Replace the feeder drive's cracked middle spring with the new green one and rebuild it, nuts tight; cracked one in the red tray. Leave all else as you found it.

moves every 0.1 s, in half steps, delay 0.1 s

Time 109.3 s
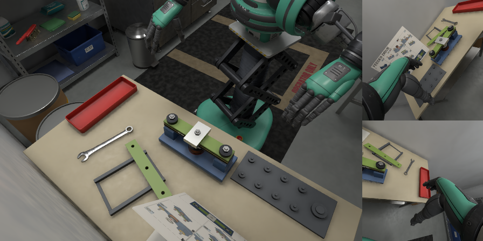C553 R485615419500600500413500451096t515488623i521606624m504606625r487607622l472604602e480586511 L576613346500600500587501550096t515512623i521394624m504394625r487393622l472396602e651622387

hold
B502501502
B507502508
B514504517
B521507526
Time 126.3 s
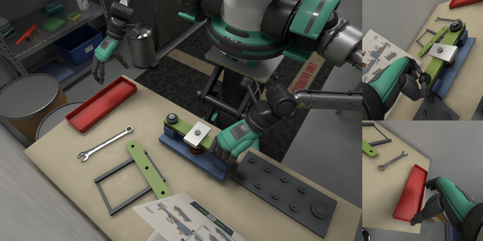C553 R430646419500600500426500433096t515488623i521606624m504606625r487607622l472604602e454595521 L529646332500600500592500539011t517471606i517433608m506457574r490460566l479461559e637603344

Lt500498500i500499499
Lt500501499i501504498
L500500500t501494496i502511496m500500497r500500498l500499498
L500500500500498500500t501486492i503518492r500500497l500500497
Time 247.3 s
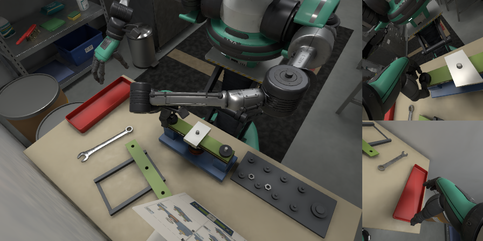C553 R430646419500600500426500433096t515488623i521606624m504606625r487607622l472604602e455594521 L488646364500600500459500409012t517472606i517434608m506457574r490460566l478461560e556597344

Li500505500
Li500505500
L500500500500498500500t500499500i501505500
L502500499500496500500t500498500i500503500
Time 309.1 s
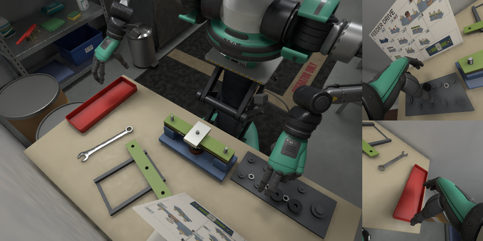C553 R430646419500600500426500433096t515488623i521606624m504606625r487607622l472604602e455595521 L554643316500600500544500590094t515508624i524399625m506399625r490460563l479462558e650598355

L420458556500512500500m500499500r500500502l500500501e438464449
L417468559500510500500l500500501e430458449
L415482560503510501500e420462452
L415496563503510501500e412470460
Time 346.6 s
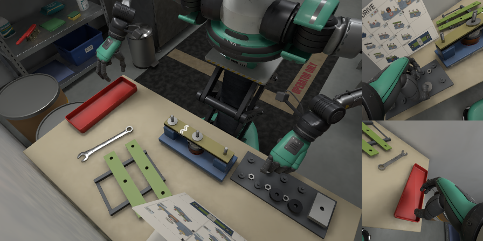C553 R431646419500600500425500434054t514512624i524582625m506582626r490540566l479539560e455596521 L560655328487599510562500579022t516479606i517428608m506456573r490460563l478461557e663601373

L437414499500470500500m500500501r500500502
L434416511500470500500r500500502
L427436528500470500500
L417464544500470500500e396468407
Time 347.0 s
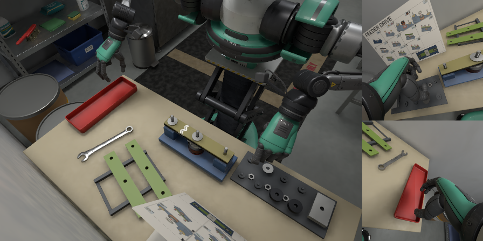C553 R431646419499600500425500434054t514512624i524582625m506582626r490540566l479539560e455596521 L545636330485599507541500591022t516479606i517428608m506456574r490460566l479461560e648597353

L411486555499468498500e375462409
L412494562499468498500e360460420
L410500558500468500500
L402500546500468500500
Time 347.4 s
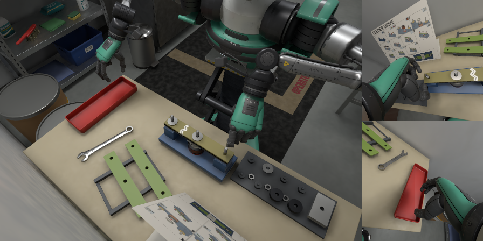C553 R431646419500600500425500434054t514512624i524582625m506582626r490540566l479539560e455596521 L526634342484599503519500598022t516479606i517428608m506456574r490459566l479461560e620590336

L404508536500470500500
L413518532501474502500e363494492
L441532521501484502500e413502499
L476542509498494501500
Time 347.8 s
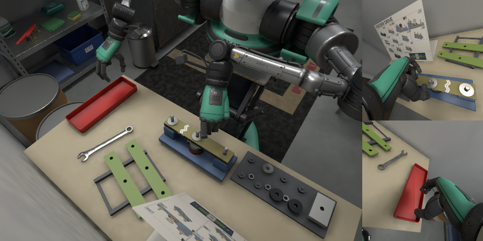C553 R431646419500600500425500434054t514512624i524582625m506582626r490540566l479539560e455597521 L510637348484599501501499600022t516479606i517428608m506456574r490459566l479461560e596588333

L498534501
L503516501501500502500
hold
hold
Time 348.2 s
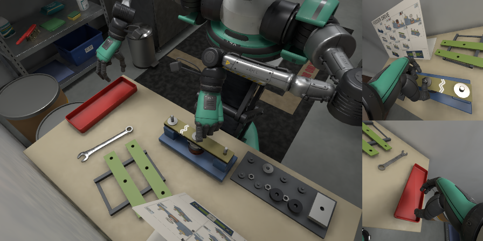C553 R431646419500600500425500434054t514512624i524582625m506582626r490540566l479539560e455597521 L509643348483599500500500600022t516479606i517428608m506456574r490459566l479461560e591590333

L500520500
L500542500
L500548500
L500540500
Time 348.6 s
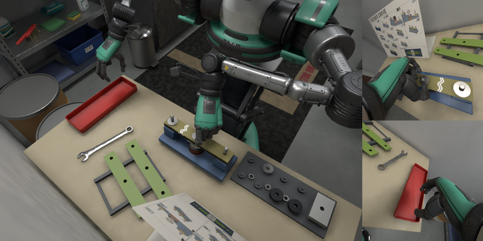C553 R431646419500600500425500434054t514512624i524582625m506582626r490540566l479539560e455597521 L508648348483599500500500600022t516479606i517428608m506456574r490459566l479461560e591592332

L500524500
hold
hold
hold
Lt500497500i500503500
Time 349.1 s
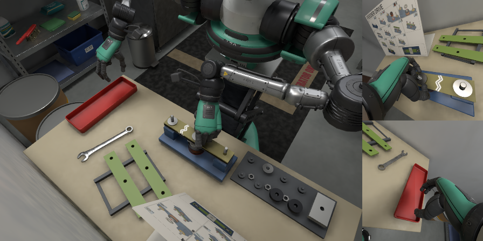C553 R431646419500600500425500434054t514512624i524582625m506582626r490540566l479539560e455597521 L508652348483599500500500600022t516479606i517428607m506456574r490459566l479461560e590595332

Lt501495500i501505500
hold
Li500504500
Lt500501500i500501500
Lt500497499i501504498m500500498r500500498l500499498
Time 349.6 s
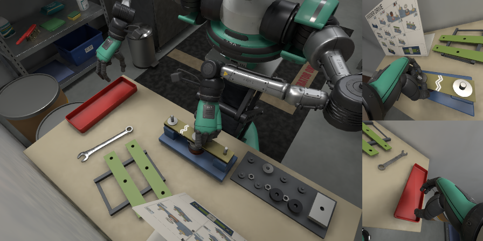C553 R431646419500600500425500434054t514512624i524582625m506582626r490540566l479539560e455597521 L508652348483599500500500600017t517476606i517432608m506456574r490459566l479461560e590595332

Lt500494498i501508497m500500497r500500497l500500497
Lt500492498i501508497m500500497l501500497
Lt500491498i501510497m500500497r500500497l501500497
L500498500m500500497r500500497
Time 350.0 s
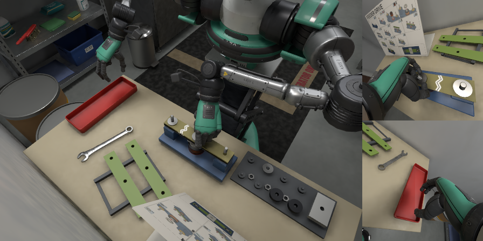C553 R431646419500600500425500434054t514512624i524582625m506582626r490540566l479539560e455597521 L508652348483599500500500600016t517475606i517432607m506456572r490460563l479461557e590595332

L500496500m500500497l500500498
L500490500t500491497m500500497r500500497l500500498
L500482500e501486502
L500478500t500490496i502510496m500500497r499499497l500499498
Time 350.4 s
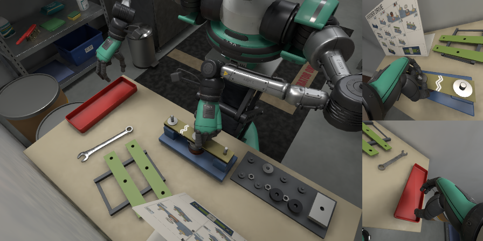C553 R431646419500600500425500434054t514512624i524582625m506582626r490540566l479539560e455597521 L508651348483599501500499600016t517475607i517433608m506456568r491460560l479461554e591594332

L500476500
L500478500t500489496m500500497l500499498
L500476500
L500468500500502500500m500499498r500499499l500499499
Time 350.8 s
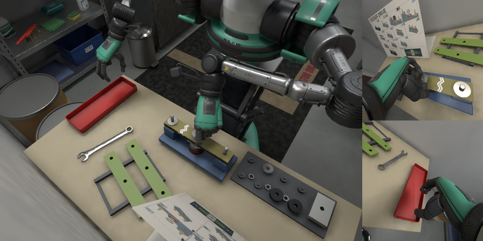C553 R431646419500600500425500434054t514512624i524582625m506582626r490540566l479539560e455596521 L508646348483599500500500600015t517475607i518433608m506456565r490459557l479460552e591591333

L504456498500504500500
L523446492500508500500
L547450482500510500500t501490496m500500499r500499499
L574468469500512500500e604488509
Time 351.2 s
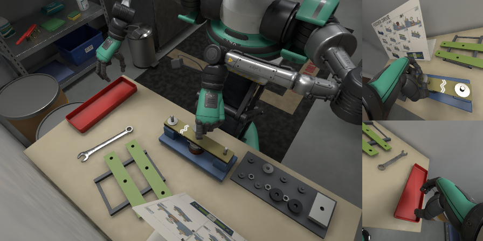C553 R431646419500600500425500434054t514512624i524582625m506582626r490540566l479539560e455596521 L511637347483599501504500600016t517475607i518433608m506455563r490458557l478459551e599588333

L592488461500512500500
L599498457500512500500
L598500456500512500500
L592502446499510498500
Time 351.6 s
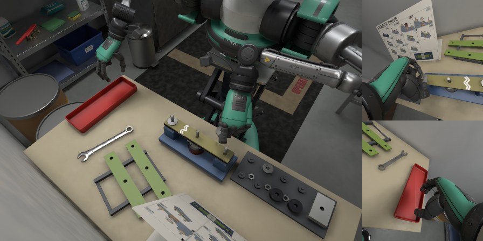C553 R431646419500600500425500434054t514512624i524582625m506582626r490540566l479539560e455596521 L528634340483599502512500599016t517475607i518433608m506455563r490457556l478459551e620590336

L585508436499510498500
L578528436500512500500
L577546444500512500500
L580560458500510500500
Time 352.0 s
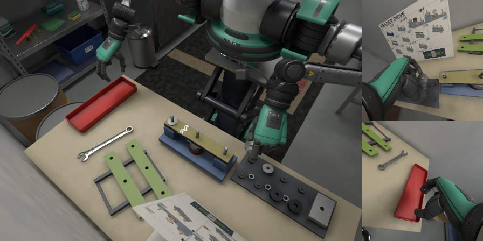C553 R431646419500600500425500434054t514512624i524582625m506582626r490540566l479539560e455596521 L548638326484599504521500598016t517475607i518433608m506455563r490457556l478459551e649597354

L580564469500510500500e569522585
L582568481500510500500e563522585
L582568490500510500500
L574566498500510500500
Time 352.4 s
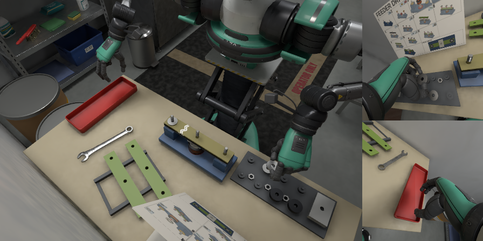C553 R431647419500600500425500434054t514512624i524582625m506582626r490540566l479539560e455597521 L562651321484599505528500596016t517475607i518433608m506455563r490457556l478459551e659601367

L564568505500510500500
L538562506
L516550501
L502530499
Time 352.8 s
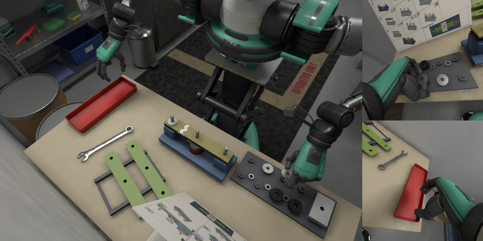C553 R431646419500600500425500434054t514512624i524582625m506582626r490540566l479539560e455597521 L576666321484599506534500594016t517475607i518433608m506455563r490457556l478459551e666601380

hold
hold
hold
hold
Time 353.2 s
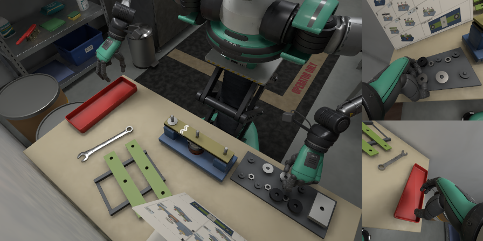C553 R431646419500600500425500434054t514512624i524582625m506582626r490540566l479539560e455597521 L576668321484599506534500594016t517475607i518433608m506455563r490457556l478459551e666601380

hold
L500502500
L501504502
L501504502
L501502502
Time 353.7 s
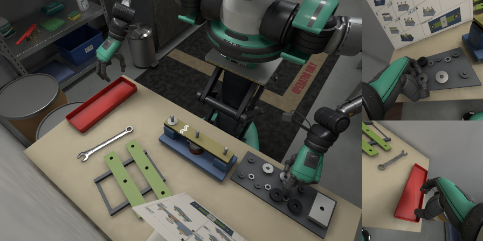C553 R431646419500600500425500434054t514512624i524582625m506582626r490540566l479539560e455597521 L576669321484599506534500594016t517475607i518433608m506455563r490457556l478459551e665601379

L501502502
L500502500
L500502500
L500502500
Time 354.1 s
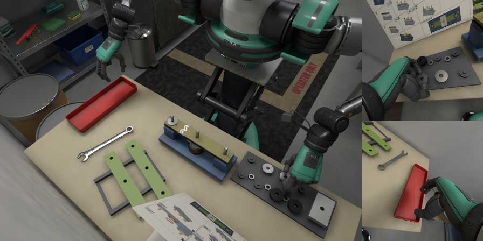C553 R431646419500600500425500434054t514512624i524582625m506582626r490540566l479539560e455597521 L576669321484599506534500594016t517475607i518433608m506455563r490457556l478459551e665601379

L500502500
hold
L500502500
Le501506502
